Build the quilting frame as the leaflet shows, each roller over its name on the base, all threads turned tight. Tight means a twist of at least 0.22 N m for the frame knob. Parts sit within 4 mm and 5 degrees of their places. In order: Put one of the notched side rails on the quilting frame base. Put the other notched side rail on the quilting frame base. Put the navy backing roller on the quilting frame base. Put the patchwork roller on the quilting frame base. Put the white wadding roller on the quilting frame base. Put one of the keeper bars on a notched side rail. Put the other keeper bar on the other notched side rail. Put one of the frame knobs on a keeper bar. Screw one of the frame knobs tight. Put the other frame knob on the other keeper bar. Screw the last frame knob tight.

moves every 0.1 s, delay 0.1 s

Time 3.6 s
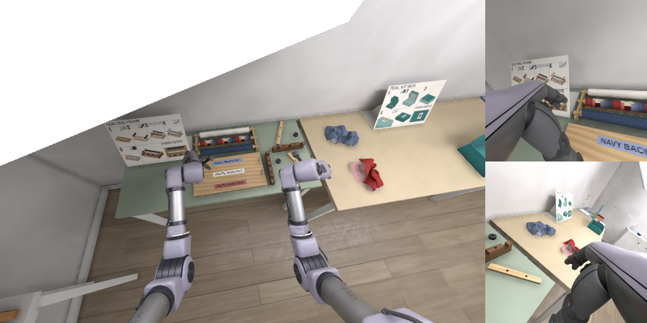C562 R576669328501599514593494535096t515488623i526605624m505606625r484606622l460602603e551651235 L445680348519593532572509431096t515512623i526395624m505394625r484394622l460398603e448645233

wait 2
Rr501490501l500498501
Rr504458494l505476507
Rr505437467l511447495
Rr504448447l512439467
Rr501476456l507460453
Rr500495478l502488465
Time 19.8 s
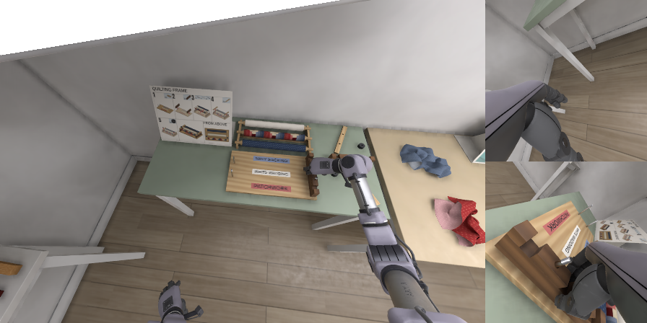C562 R584686335503595530400500508018t514528624i522561625m505561625r488543555l472540551e602636241 L435710205499597474558480421096t515512623i526395624m505394625r484394622l460398603e433618127

hold
R500499500500501500500
R500497500
R500497500500501500500
hold
R501501501
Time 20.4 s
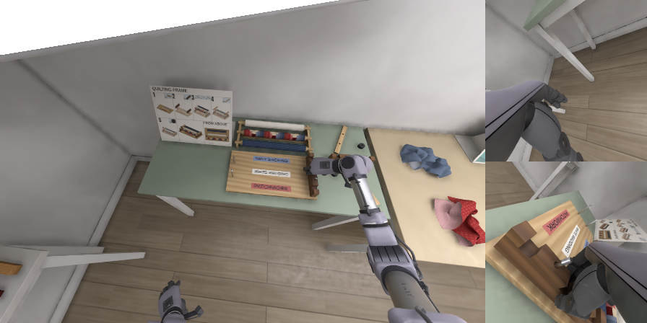C562 R584686335503595530400500510018t514528624i522561625m505561625r488543555l472540551e603636241 L435710205499597474558480421096t515512623i526395624m505394625r484394622l460398603e433618127

R501503501t504527490i499483494
R500502500
hold
hold
R500501500t503521493i499487495m500491496
Rt501507499i500496499m500497499
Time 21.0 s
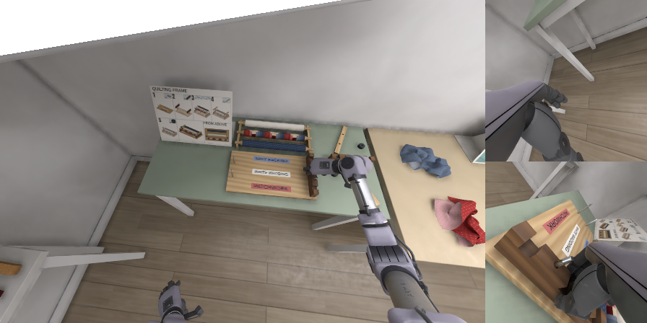C562 R585686335503595530400500509018t515528624i522561626m505561625r488543555l472540551e602636241 L435711205499597474558480421096t515512623i526395624m505394625r484394622l460398603e433618127

Rt500499500i500501500m500501500
hold
Ri500501500m500501500
Rt500500499i500501500m500501500
Rt500498500i500503500m500503500
Rt500494500i501509500m500508500r500499503l500499502
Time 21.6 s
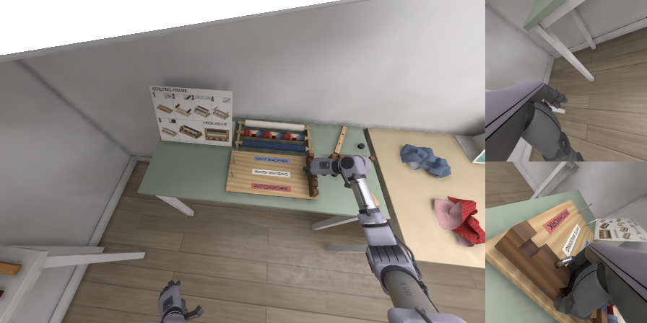C562 R585686335503595530400500509024t514525624i522564626m505564625r488543555l472540551e602636241 L435710205499597474558480421096t515512623i526395624m505394625r484394622l460398603e433618127

Rt500492500i501510499m500509500r500498506l500499504
Rt500495500r500497507l500499504
Rt501500500i500503500r500498506l500499505
Rr500500505l500499504
R500498500l500499504
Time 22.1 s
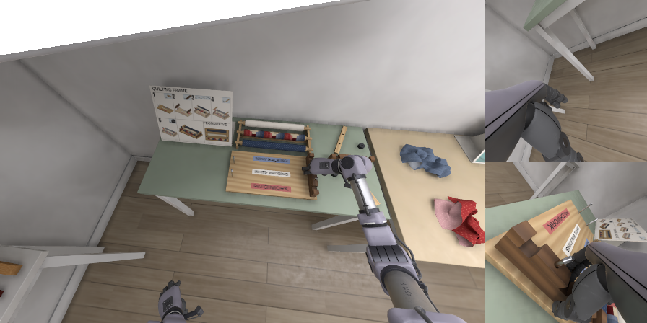C562 R585686335503595530400500509039t515519624i523573625m505573625r489539563l473539556e602636241 L435710205499597474558480421096t515512623i526395624m505394625r484394622l460398603e433618127

R500490500t500501500
R501481500500501500500r500500501
R506471502500505500500
R513465505500510500500
R524473510501518499500
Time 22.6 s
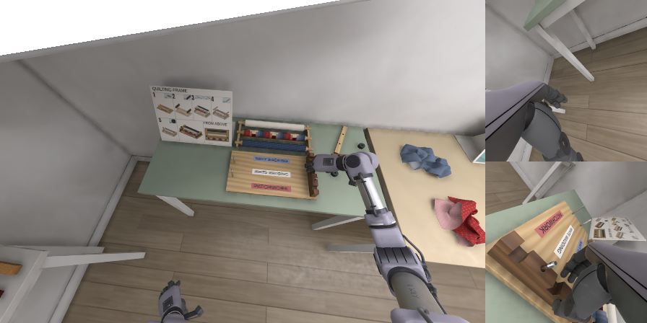C562 R587675336506595530402501517037t515521624i523573626m505573625r489540566l473538559e609631240 L435710205499597474558480421096t515512623i526395624m505394625r484394622l460398603e433618127

R531487513501524499500
R534495513501527499500
R535498513501528499500
R536501514502528498500
R536504514502528498500
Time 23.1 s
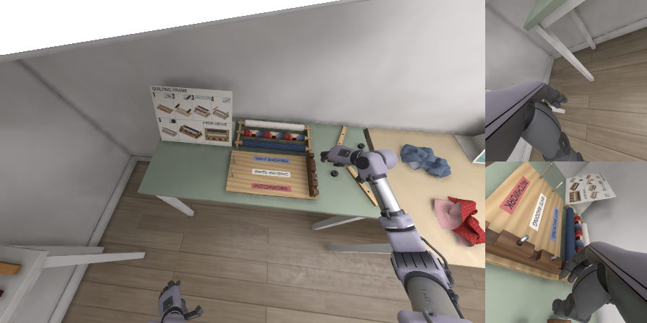C562 R606671343522595524422502562037t515521624i523573626m505573625r489540566l473538559e614628238 L435711205499597474558480421096t515512623i526395624m505394625r484394622l460398603e433618127

R535505514501528498500
R536505515501528498500
R537506516502529498500
R536506515502529497500
R536507514501529497500
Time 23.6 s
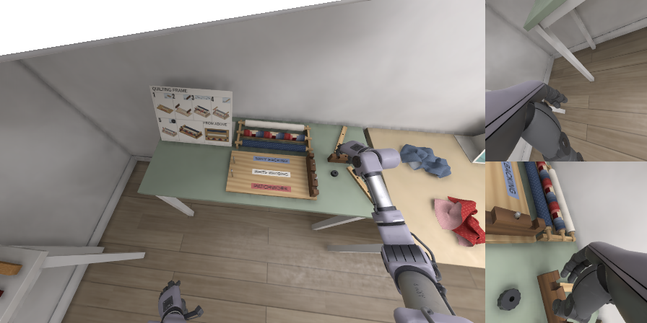C562 R626673350533594511463502593037t515521624i523573626m505573625r489540566l473538559e608631243 L435710205499597474558480421096t515512623i526395624m505394625r484394622l460398603e433618127

R535508515501527498500
R532508514501525498500
R527509511501522497500
R519510508501516498500
R512510505500510498500
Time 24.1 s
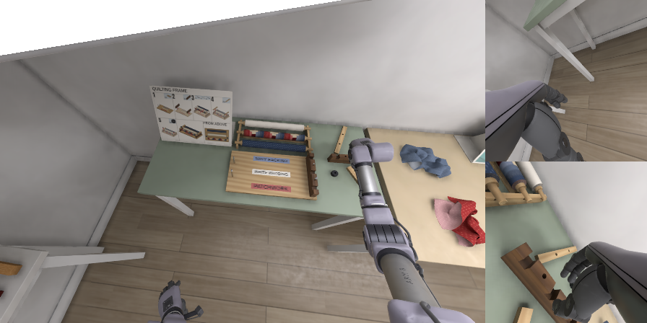C562 R642677356537593498505500600037t515521624i523573626m505573625r489540566l473538559e599629256 L435710205499597474558480421096t515512623i526395624m505394625r484394622l460398603e433618127

R506507502
R501503500500501499500
hold
hold
R500504501
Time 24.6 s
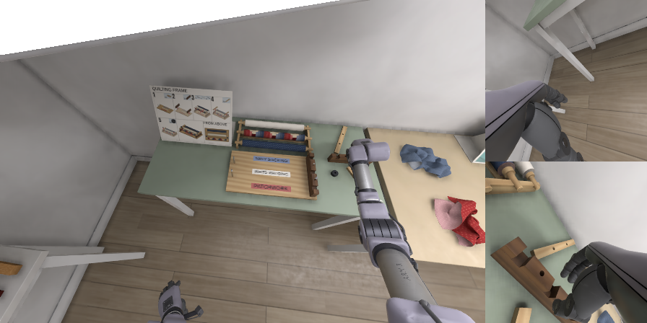C562 R644679357538592496509500600037t515521624i523573626m505573625r489540566l473538559e598629258 L435710205499597474558480421096t515512623i526395624m505394625r484394622l460398603e433618127

R500509501
R500514501
R500517500501500500500
R499518500
R500516499
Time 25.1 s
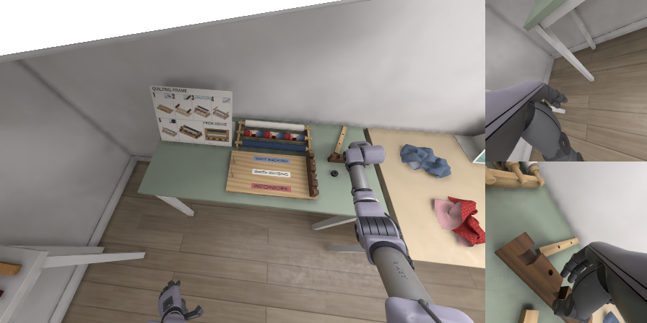C562 R644686357538592497509500600037t515521624i523573626m505573625r489540566l473538559e595629260 L435710205499597474558480421096t515512623i526395624m505394625r484394622l460398603e433618127

R500512500
R500509500
hold
R500501500
hold
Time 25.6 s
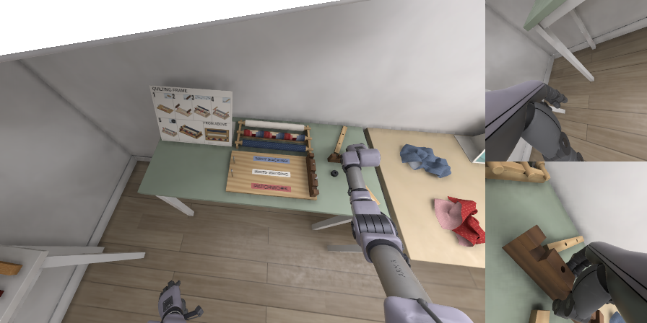C562 R644690357538592497509500600037t515521624i523573626m505573625r489540566l473538559e593629261 L435710205499597474558480421096t515512623i526395624m505394625r484394622l460398603e433618127

hold
Rt500501500i500497500m500498500
Rt500504500i499494500m500495500
Ri499494500
Rt500504500i499494499m500495500
Rt500504500i499494499m500495500
Ri499494500m500495500
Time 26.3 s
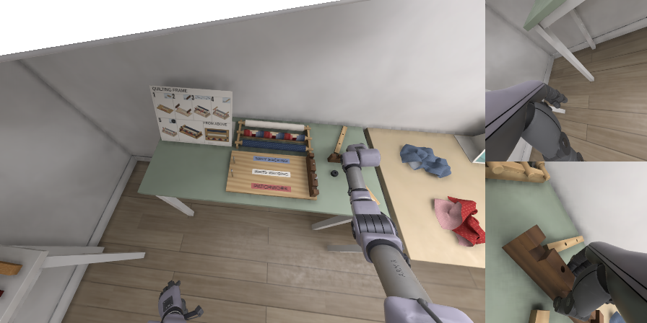C562 R644690357538592497509500600026t515525624i522566625m505567625r489540566l473538559e593629261 L435710205499597474558480421096t515512623i526395624m505394625r484394622l460398603e433618127

Rt500504500i500501500m500495500
Rt500501500m500495500
Rt500504499i500496499m500498499
Rt501515496i499490498m500493497r500500498l500500498
Rt502525491i499485496m500489494r500500497
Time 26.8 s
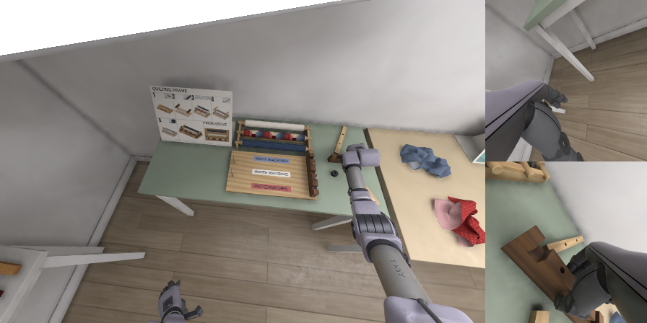C562 R644690357538592497509500600020t515528624i522563625m505563625r489540566l473538559e593629261 L435711205499597474558480421096t515512623i526395624m505394625r484394622l460398603e433618127

Rt503528490i499486495m500487494l500500497
R500499500i499485495m500487494r500500497
R500491500r500500497l500500498
R498482499500499500500m500487494l500500498
R490472496500496500500r500500497l500500498
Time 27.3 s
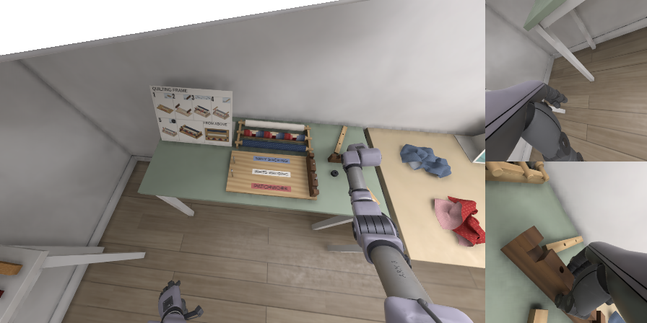C562 R643687357538592497508500600018t515529624i522562625m505562625r489540561l473538555e595630260 L435710205499597474558480421096t515512623i526395624m505394625r484394622l460398603e433618127

R480467490500492500500
R467468483500488500500r500501497l500501498
R457470478499484500500
R452474475499482501500
R451476475500482501500r500501498l500501498
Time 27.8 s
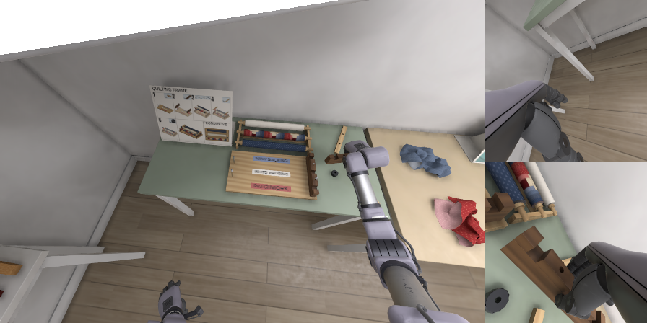C562 R625671348538592506485500599018t515529624i522562625m505562625r488541557l473539553e604634241 L435710205499597474558480421096t515512623i526395624m505394625r484394622l460398603e433618127

R449478474500481501500
R449480474499481501500
R449480474499481501500
R451481475499482501500
R455485476499483501500
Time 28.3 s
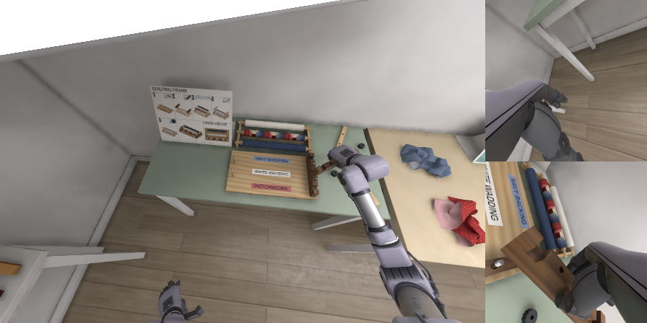C562 R597660334534592519452500588018t515529624i522562625m505562625r488542556l472540551e608636228 L435710205499597474558480421096t515512623i526395624m505394625r484394622l460398603e433618127

R460489479499485501500
R470495485500488501500
R480500491500492501500
R490502496
hold
